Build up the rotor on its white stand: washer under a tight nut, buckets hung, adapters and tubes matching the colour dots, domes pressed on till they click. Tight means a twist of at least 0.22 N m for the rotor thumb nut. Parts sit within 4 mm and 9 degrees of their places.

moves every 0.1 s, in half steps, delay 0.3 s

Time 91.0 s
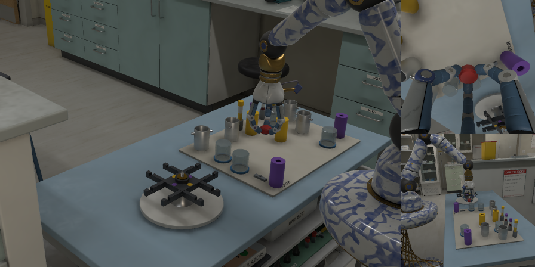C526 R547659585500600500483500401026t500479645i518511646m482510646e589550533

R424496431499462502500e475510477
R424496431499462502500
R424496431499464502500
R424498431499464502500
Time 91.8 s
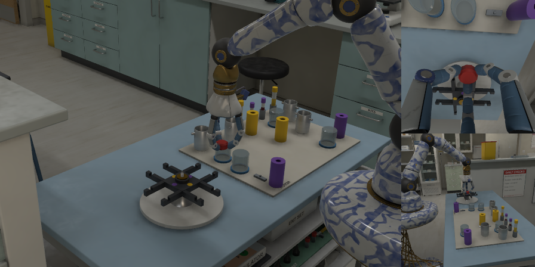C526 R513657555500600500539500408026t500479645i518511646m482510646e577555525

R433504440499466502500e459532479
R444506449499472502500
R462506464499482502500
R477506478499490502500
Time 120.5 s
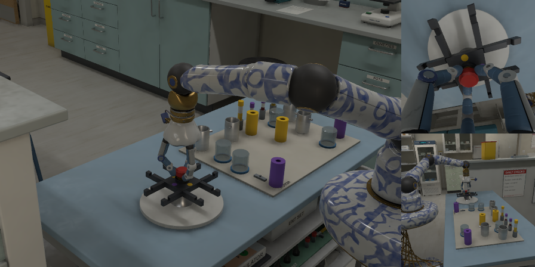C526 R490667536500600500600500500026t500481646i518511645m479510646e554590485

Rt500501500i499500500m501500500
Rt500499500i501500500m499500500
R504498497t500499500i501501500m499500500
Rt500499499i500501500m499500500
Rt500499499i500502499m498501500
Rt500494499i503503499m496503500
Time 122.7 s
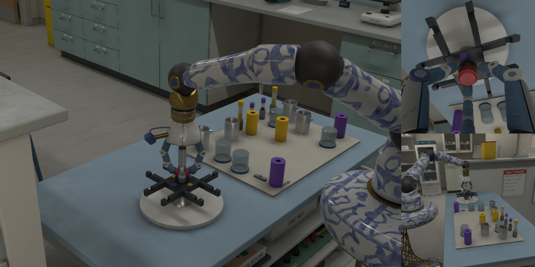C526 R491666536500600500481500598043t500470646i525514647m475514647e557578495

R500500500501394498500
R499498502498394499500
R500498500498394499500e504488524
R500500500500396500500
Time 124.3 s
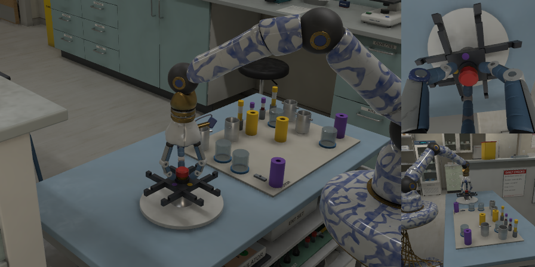C526 R491666536500600501530500404043t500470646i525514647m475514647e562568518

R501498503500462500500
hold
hold
R500500500t500504500i495497500m505498500
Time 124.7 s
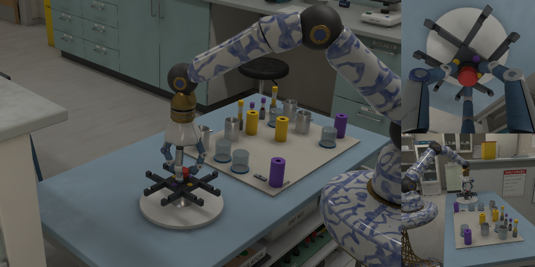C526 R491666536501600500582500443043t500470646i525514647m475514647e562568521

Rt500510500i490494500m510495500
Rt500511501i489494500m510494500
Rt500510501i495497500m500500499
Rt500505497i491495495m510494495
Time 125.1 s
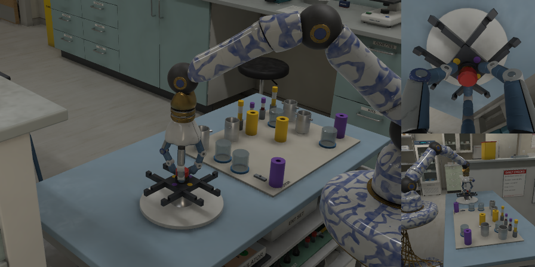C526 R491666536501600500583499444035t500474646i522512647m478513647e562568521

Rt500519489i474485483m527484483
Rt500529481i464479470m539477470
Rt500524486i469482477m533481477
R500498500500524500500i470483478m532482478
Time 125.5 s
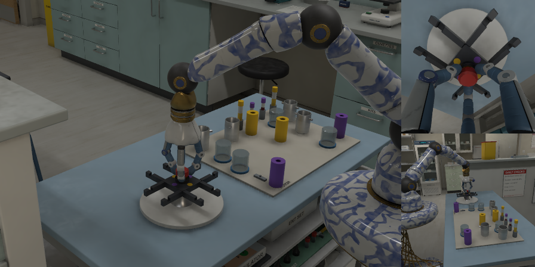C526 R491666536501600500583499444028t500478647i518511647m479512647e562568521

R500498500502568501500
R500498500502596501500
R502498501500606500500t500526485i465481474m534478474e497502470
R500498500500608500500t500529482i462480469m537476469
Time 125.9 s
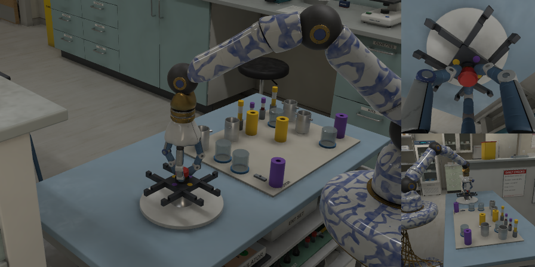C526 R491667536501600500567500426027t500479646i518510646m481512646e562568520

R500498500502608501500t500532479i459478464m540475464
R501496503502608501500i459479464m539475465
R499496502500608500500e496508471
R500496500500608500500
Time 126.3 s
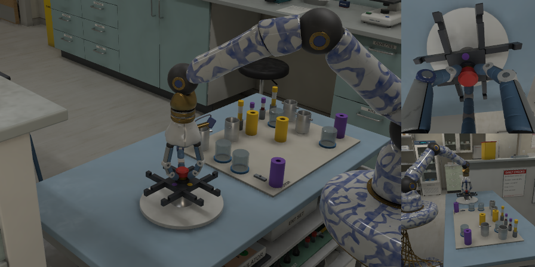C526 R491667536500600500492500400026t500480645i519509646m482512646e561569514

R500496500502606501500
R499496502502606501500
R499496502500608500500e494514471
R499496502500608500500
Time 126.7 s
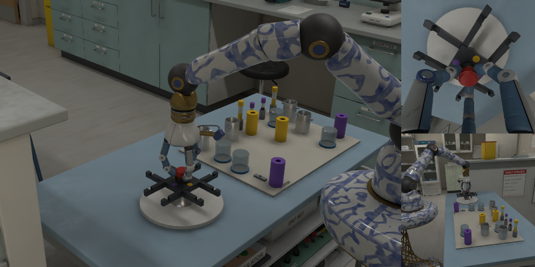C526 R491667535500600500422500438026t500480645i519509646m482513646e560570508

R501496503502608501500i458481464m538473466
R501496503502608501500
R501496503500608500500e493518472
R501496503500608500500
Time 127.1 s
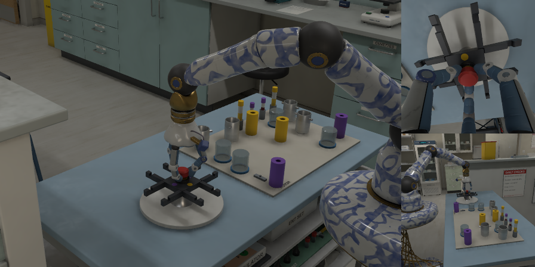C526 R491667535500600500401500515026t500480645i519509646m483513646e559573502

R501496503500608500500
R501496503500606500500
R501496503500608500500e492522474
R502496501500608500500
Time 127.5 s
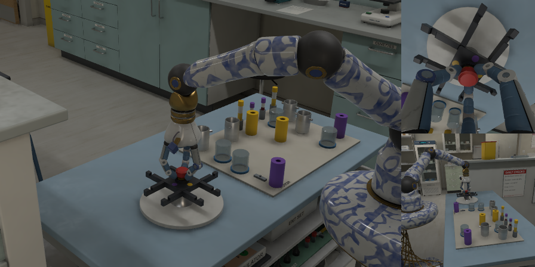C526 R491667535500600500444500583026t500479645i518509646m482512646e558577496

R502496501501608498500
R502496501500608500500
R502496501502608501500e495520478
R502496501500606500500
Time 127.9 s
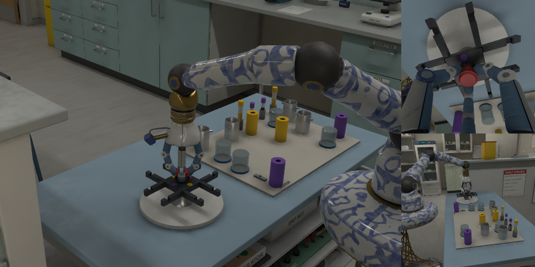C526 R491667536501600500522500597026t500479645i518509646m482512646e556582492

R502496501500608500500t500529482i460483469m535475470e493524481
R502496501500584500500t500532479i457482464m537472466
R502496501500540500500m536471466
Ri455485464
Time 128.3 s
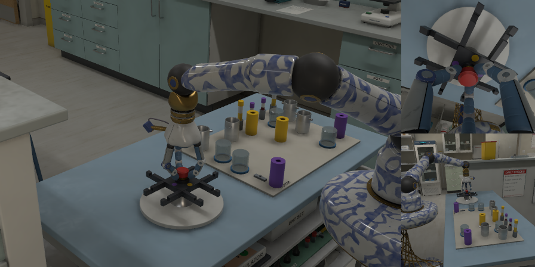C526 R491667536500600500586500550026t500479645i519508646m483513646e555586487

Rm534469466
hold
R502496501500502500500t500517491i474489485m521484486
Rt500501500i500499500m501500500
Rt500499500i501500500m499500500
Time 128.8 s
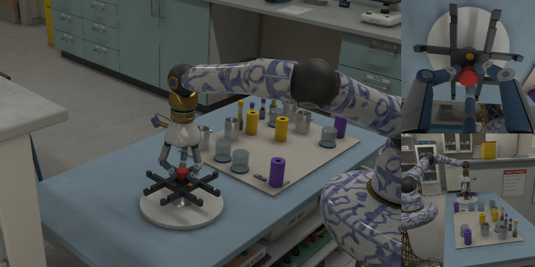C526 R491667536500600500594500535026t500479645i520507646m484514646e555587487

Rt500499500i500502500m498500500
Rt500499499i500502499m498500499
Rt500499499i501502499
Rt500494500i505506500m493502500
Rt500492501m493500501
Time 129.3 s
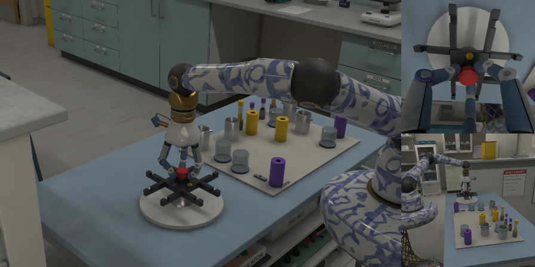C526 R491667536500600500594500535032t500476646i522507647m482516646e555587487

Rt500494501i503505501
Rt500499500m497499500
Rt500501500
Ri500501500
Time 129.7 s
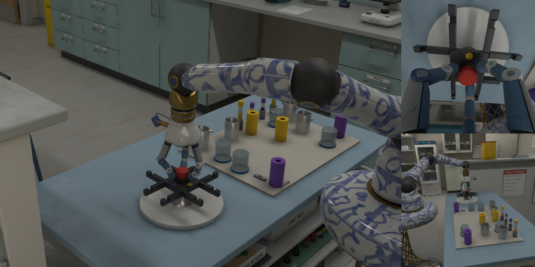C526 R491667536500600500594500534043t500470646i526513646m476516646e555587487

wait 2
Rt500505500i494497500m504497500
Rt500510500i489494500m509494500
Rt500511500i489494500m509494500
Rt500503500i498499499m502498500
Rt500513494i483490490m516491491
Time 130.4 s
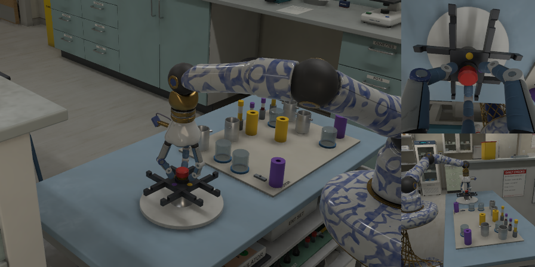C526 R491667536500600500594500534035t500474646i522512647m478513646e555587487

Rt500526484i468482475m531482477
Rt500534478i460477464m539477466
hold
R502496501500514500500t500531479i461478466m537477468
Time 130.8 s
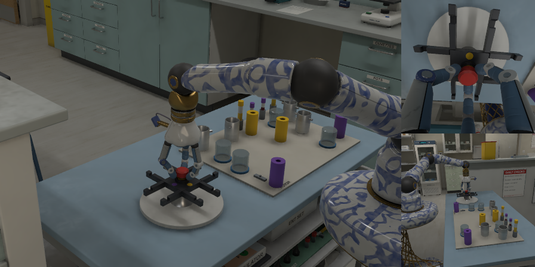C526 R491667536500600500594500534027t500478646i519510646m482511646e555587487

R502496501500538500500
R502498501500554500500i460479466
R501498503500560500500m534475469
R501498503500548500500i457484466m531473470e495516491
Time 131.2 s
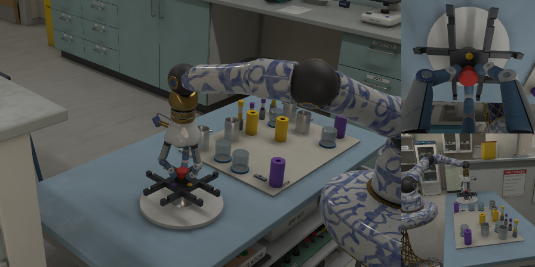C526 R491667535501600500597500522026t500479645i520508646m484513645e554588486

R500498500500524500500i457487467m530469469
hold
Rt500530481i456490467m528466469
hold
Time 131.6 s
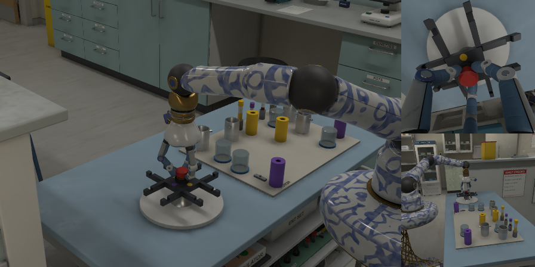C526 R491667536500600500600500490026t500480644i521503645m488518644e554590485

Ri455491467m528464468
R503496499
Ri455493467m527463467
R503496499
Rt501531480i455494467m527462467
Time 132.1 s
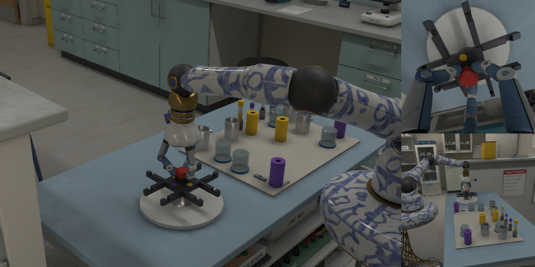C526 R491667536500600500600500491026t500480645i520503645m487517645e554590485

hold
Rt501531481i455494468m527462467
hold
R502496496500506500500t501531480i455495468m528461466
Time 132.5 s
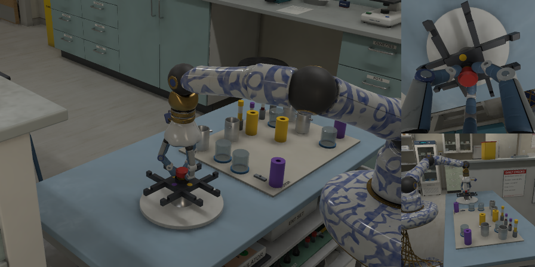C526 R491667536500600500600500491026t500479645i519505645m485516645e554590485

R502496496500526500500
R502496496500542500500
R502496496500532500500t501531480i456495468m529462465
Rt501531480i456495469
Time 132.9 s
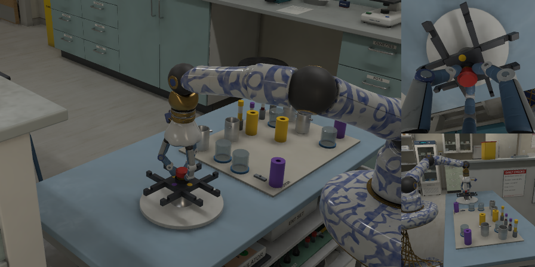C526 R491667536501600500599499483026t500479645i518506645m483514645e554591485

R500496496500506500500t501532480i456496469m529461465
Rt501532480
Rt501533479i470482475m529462464
Rt501525486i499493500m528477474
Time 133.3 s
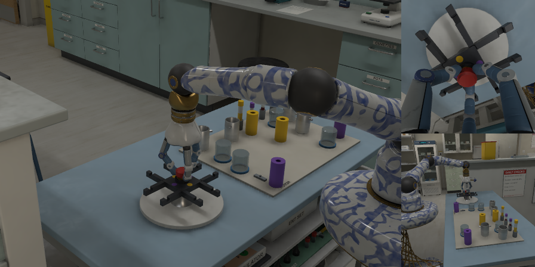C526 R491667536501600500596499471026t500478645i508517643m483513645e554591484

Rt500503499i511507512m503511505
Rt500493502i512513512m494528513
Rt500494501i512513510m493528512
Rt500495500i511511508m492527511
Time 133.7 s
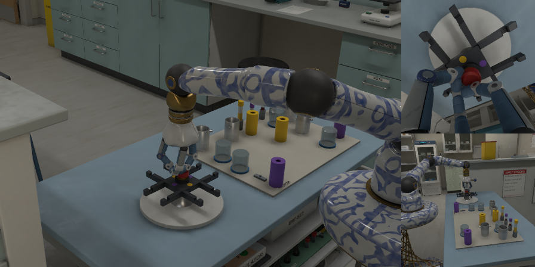C526 R490667536500600500595500469021t500482644i483506626m490484633e553591484

Rt500468504i528494513m498521507
Rt500480503i512484503m514512497
Rt500502499i496476490m529500482
Rt500516496i488476487m535495479
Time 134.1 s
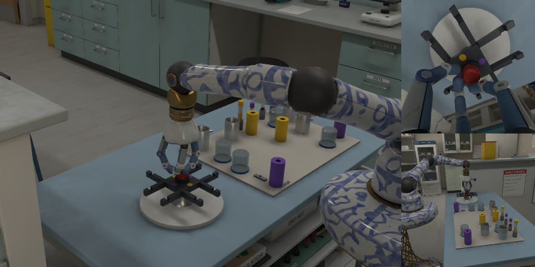C526 R490665535500600500595500469028t500470647i491517633m485492638e554591484

Rt500511498i487477489m533498482
Rt500499499i504495501m519507492
Rt500483503i532515518m476525517
Rt500500501i540518518m466527524
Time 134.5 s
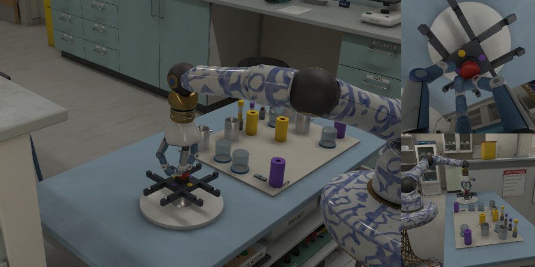C526 R491666534500600500595499470023t500471646i488500629m499483629e554591484

Rt500506499i539516518m465525523
Rt500510498i542510516m471522514
Ri541506512m473522512
Ri542504510m472524512
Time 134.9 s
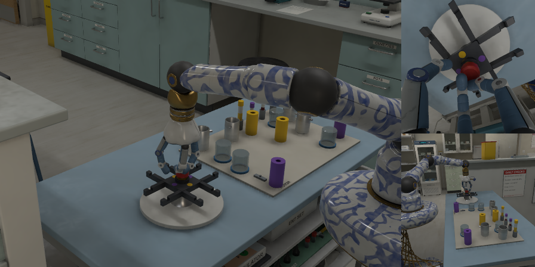C526 R491664535500600500595500469024t500467647i497515636m491494635e554590484

Ri545504510m470525513
Rt500499500i548503509m468528513
Ri523499503m484520506
Ri490495499m507499499
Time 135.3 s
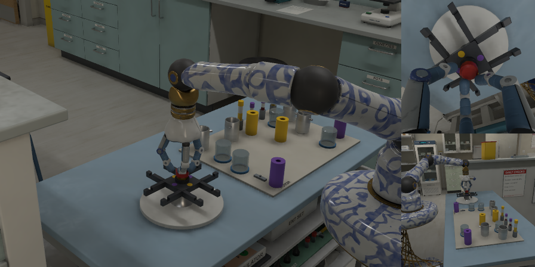C526 R491664535500600500595499469038t500471646i521519645m477507643e554590485

Ri481495498m514491497
Ri483496498m512490497
Rm507494499
hold
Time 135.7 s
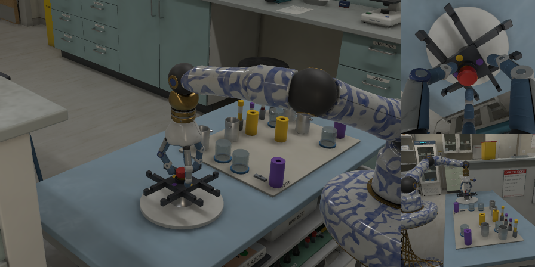C526 R491667536501600500595499469056t500470646i535517648m467521648e554591484

Rm501499500
hold
hold
hold
hold
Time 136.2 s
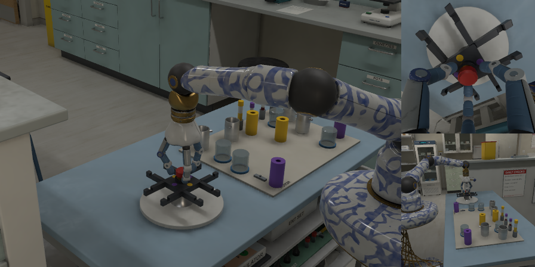C526 R491667536501600500595499469044t500470646i527515646m474515647e554591484

R500502500
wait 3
R502486501
R501474503t500496500i502502500m497501500
R502464514t500491500i507504500m493504500
R505462531500498500500m493504500
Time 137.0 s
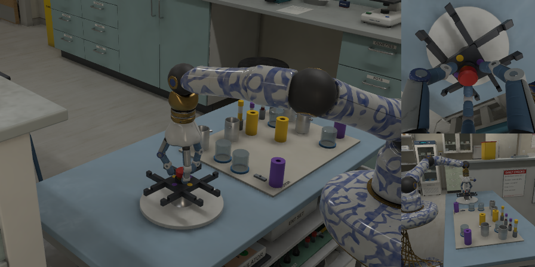C526 R491667536501600500595499469045t500470646i527515646m474515647e554591484

R512468559500494500500
R516476583500492500500e487492547
R516484596500492500500e482498556
R516492601500492500500e483500563
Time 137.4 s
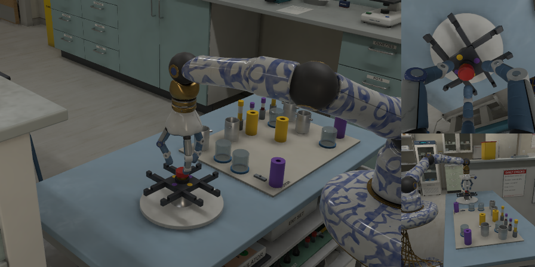C526 R492659541500600500596500470059t500462646i532518646m468518647e554587489

R518498602502492501500e483504565
R520502602502490501500
R518504602500490500500
R518508602500492500500
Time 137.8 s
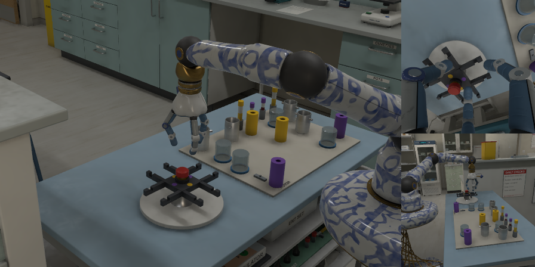C526 R496656562500600500597500477061t500461646i534519646m467519647e550587502

R518510602502492501500
R517512599502492501500
R517514599501492503500e497526581
R518518597501492503500e500532580
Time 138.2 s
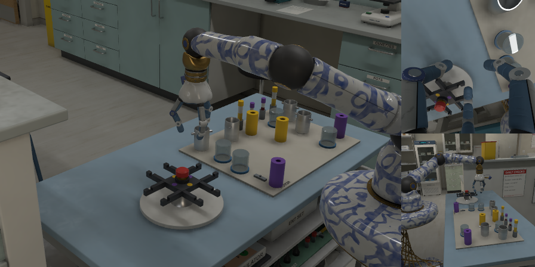C526 R500657584501600500599499483061t500461646i534519646m467519647e548589520

R515522585502492501500
R513524566502494501500
R508520544
R503516521499498502500
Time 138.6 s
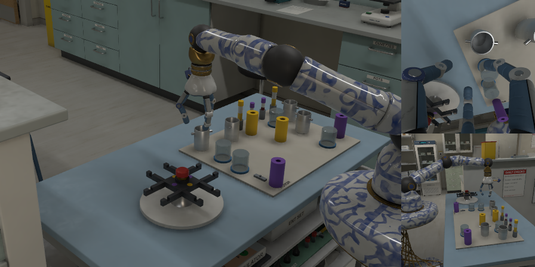C526 R504661605501600500599499490061t500461646i534519646m467519647e548596538

R501508507
R501504503
R500500500
hold
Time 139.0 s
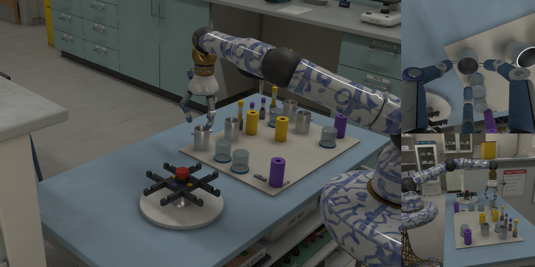C526 R506665613500600500600500492061t500461646i534519646m467519647e549599544

hold
hold
R500508500500512500500
R498518499500522500500
R498522499500516500500
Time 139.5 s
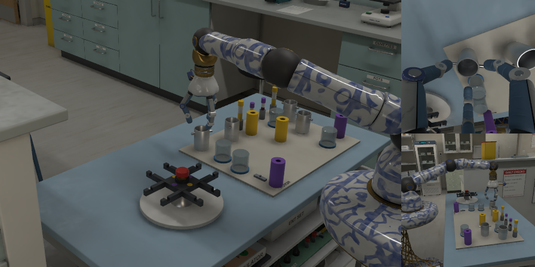C526 R506665614500600500600500492061t500461646i534519646m467519647e549599544

R500522500
R502520501
R500514500
R500506500
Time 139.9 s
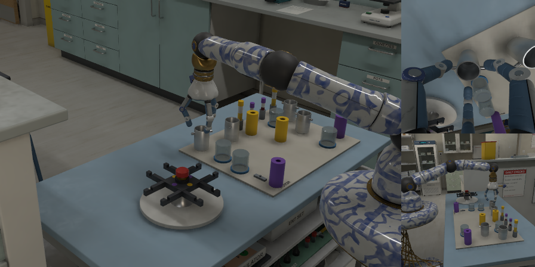C526 R506670614500600500598500482061t500461646i534519646m467519647e548601544

hold
hold
Rt500502500i498499500m503499500
Rt500508500i493496500m507496500
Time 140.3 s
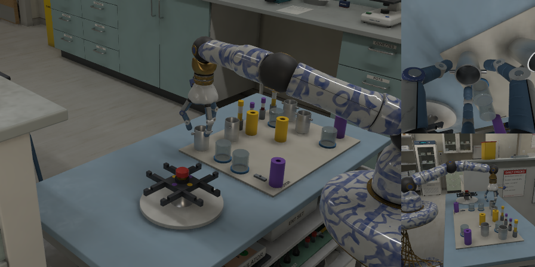C526 R506672614500600500598500482061t500461646i534519646m467519647e548602544

Rt500512500i490494500m510494500
Rt500505500i496498500m504498500
Rt500509497i488493496m512493496
Rt500521491i473485486m528484485
Rt500533482i461478472m540476470
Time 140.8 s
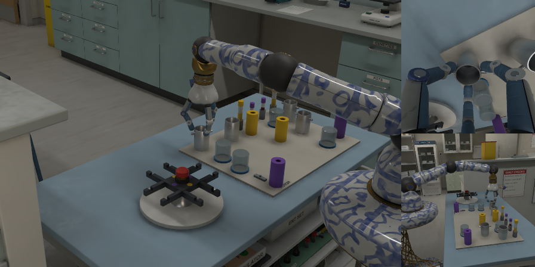C526 R506672614500600500598500482045t500470647i527515647m473516647e548602544

Rt500534481i460478470m541476469
hold
Rt500532482
hold
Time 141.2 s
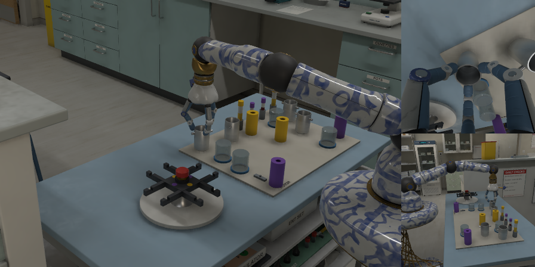C526 R506672614500600500598500482041t500472645i525513645m475514646e548602544

hold
R499488497
R497474492
R489460473500494500500
R478454452500490500500
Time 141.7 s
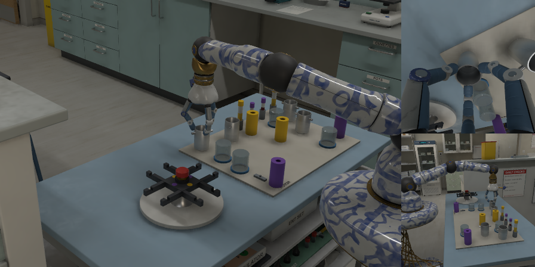C526 R506671613500600500598500482040t500473645i525514645m475515646e548601543

R470454433501488498500
R465460419501484498500e492480441
R461468413500482500500e493484439
R460472412500484500500e495486445
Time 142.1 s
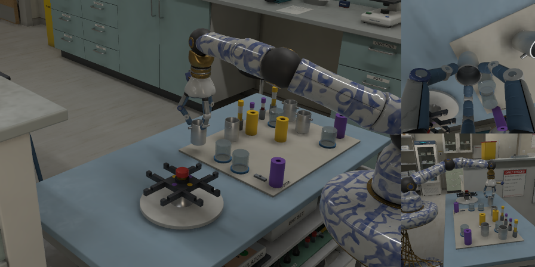C526 R501662604500600500599500488040t500473645i525514645m475515646e548596536

R460476412498484499500
R461480410498482499500
R461482410498482499500
R461482409500482500500
